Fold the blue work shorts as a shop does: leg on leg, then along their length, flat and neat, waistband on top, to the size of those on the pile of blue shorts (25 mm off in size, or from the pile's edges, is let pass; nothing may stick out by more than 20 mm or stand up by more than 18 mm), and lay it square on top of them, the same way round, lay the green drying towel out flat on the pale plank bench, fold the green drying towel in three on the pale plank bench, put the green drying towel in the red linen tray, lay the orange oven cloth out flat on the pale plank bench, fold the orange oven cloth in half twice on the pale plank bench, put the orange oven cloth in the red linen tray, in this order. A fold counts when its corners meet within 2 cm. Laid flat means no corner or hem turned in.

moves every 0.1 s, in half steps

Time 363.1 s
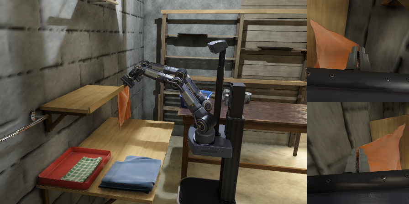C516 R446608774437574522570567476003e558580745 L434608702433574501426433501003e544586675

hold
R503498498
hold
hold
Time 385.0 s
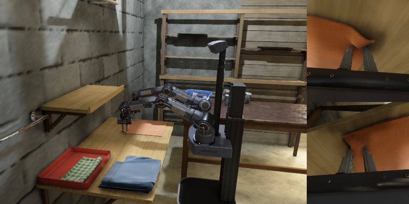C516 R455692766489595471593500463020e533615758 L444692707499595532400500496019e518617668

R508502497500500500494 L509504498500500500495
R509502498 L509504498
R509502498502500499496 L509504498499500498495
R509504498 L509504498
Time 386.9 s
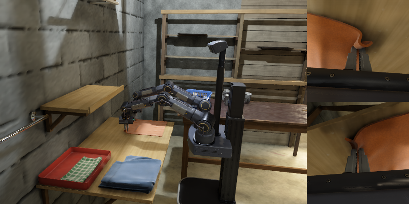C516 R458692765488595471593501463004e535611757 L447692708498595532400500496005e520613668

R513494497 L513496497498500501500
R519486498501500502500 L520488497
R523478497502500503500e514468486 L525478496497502502500
R527470496504500505500 L528470493498502504495
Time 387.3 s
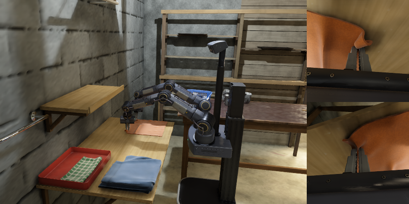C516 R461690764487595472593502463003e537606755 L450690707498595530400499496004e523607668

R531468494505500503500 L531468494497502505500
R532466495507498505500 L532468492498500507500
R531468494507498505500 L532468495496502508500
R532468495506498508500 L532468492496502511500e538454506
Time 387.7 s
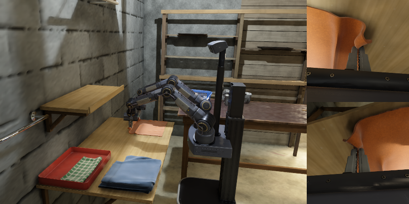C516 R466685764485596475593506464003e543596752 L456685706494595529400495497003e529597667

R532468492507498509500 L532468495496502511500
R533468494509498508500 L532470495495502509500
R532470492508498507500 L532470495495502509500
R533472494508498507500 L533470494496502511500
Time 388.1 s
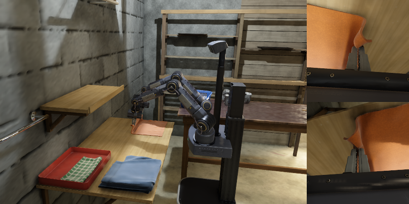C516 R473678762479596480593514466003e552586750 L463678705487596526401487499002e538588667

R533472494506498508500 L533472494496502511500
R533472494509498508500 L533472494494502512500
R535472495510498510500 L536472494494502512500
R535472493512498511500e545464482 L536470494494502512500
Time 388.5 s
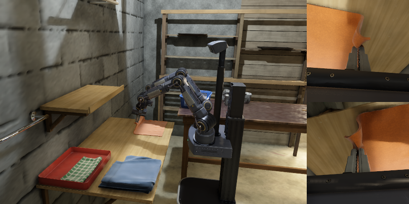C516 R479672761473595486592521468003e561578748 L469672704479595523402478501002e547580666

R537470491512498511500e549466484 L536470494493502513500
R537472491510498510500e550468486 L536472494493502513500
R538476493510498510500e549472491 L536478494493502513500
R536482494509498511500e546476494 L535484493494502515500
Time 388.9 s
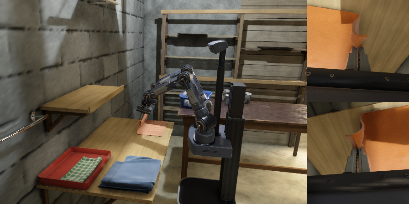C516 R486667760467594491591529471003e571572745 L476668703472594519404471503002e557574665

R536490494510496513500 L538490493494502515500
R536500494510498510500 L538498493494502512500
R536508494510498510500 L536506494494502512500
R535516493510498510500 L533516494494502512500
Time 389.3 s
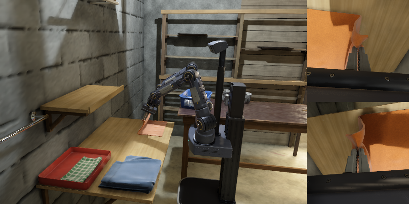C516 R494667758459591498589539475003e580568745 L484667702462591516408461506002e566570666

R536520494510498510500 L536522494494502512500
R537524491510498510500 L536526494494502512500
R536526494509498508500 L536528494494504512500
R536528494507498509500 L536526494494502512500
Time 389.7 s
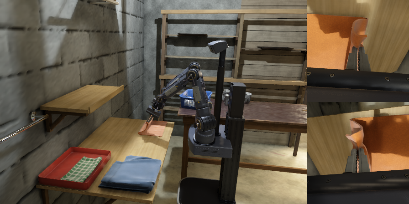C516 R500671757454589503586546479003e584566744 L490671701456589513412454509002e572569669

R533526494507498509500 L533526494496502511500
R535526493508498507500 L535526493496502508500
R533524494505500503500 L535526493497502505500
R535526493502500503500 L533524494497500505500
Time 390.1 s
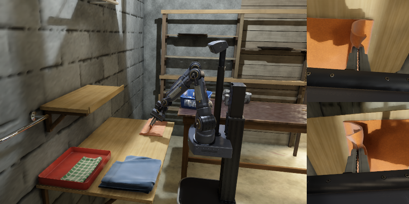C516 R507677756449586507584551483003e586566744 L498677700450586511415449512002e577570674

R536526494504500505500 L533526494498500507500
R535526495504498505500 L533528494
R532526492504498505500 L533528494498502504500
R529526495 L531526494498502504500
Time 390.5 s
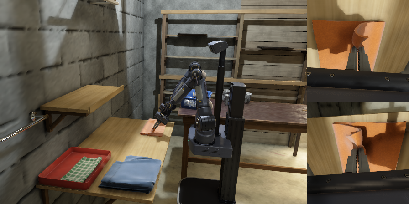C516 R513682755447584508583554484003e585566745 L503682699447584510417446513002e581572680

R526522494504500502500 L526522494498500504500
R520516497 L519516495
R515512496 L515512496500500503500
R507506499501500502500
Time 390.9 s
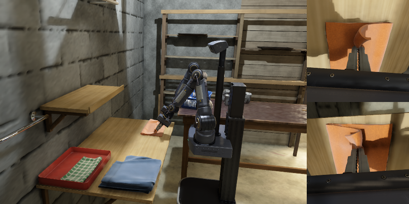C516 R518686754445583509582555485003e583567745 L508687698445583510418445513002e584574684

hold
hold
hold
R504500499 L504500499
R504502499 L509502498
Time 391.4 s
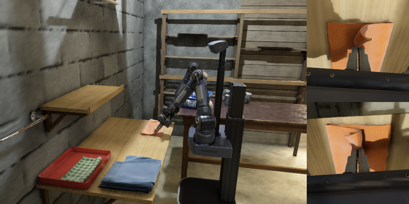C516 R518687754445583509582556486003e582567745 L508687698445583510418444514002e584574684

R507504499 L515504496
R509504498 L518504496
R512504498 L519504495
R510504500 L519504495
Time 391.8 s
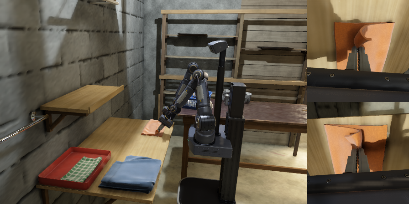C516 R520688754445583509582556486003e582567746 L511688697445583510418444514002e586574685

R508506501 L519506495
R509506498 L519506495
R509504498 L518504496
R507502499 L513502497
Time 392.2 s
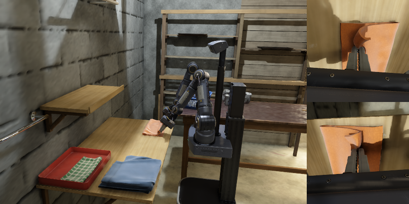C516 R521690754445583509582556486003e581567746 L515690697445583510418444514002e588574686

hold
hold
hold
hold
R502498499500500500516 L502500499500500500516
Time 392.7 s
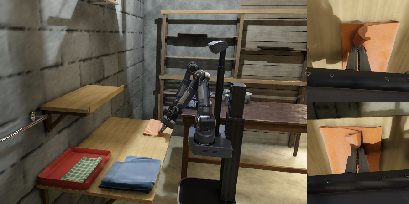C516 R522690754445583509582556486003e581567747 L516690697445583510418444514002e589574686

hold
hold
hold
hold
